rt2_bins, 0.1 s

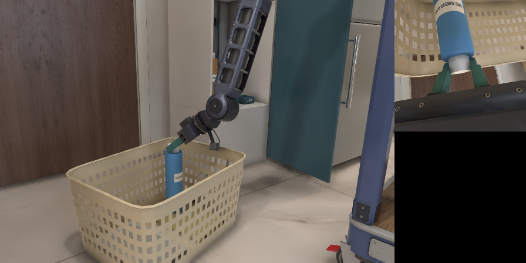R 831 400 249, 69 32 -65, -42 91 0, 35. Camera 60 1016 567, 70 -66 -26, -68 -73 1

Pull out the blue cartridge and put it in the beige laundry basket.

0 128 128 128 128 128 128 99
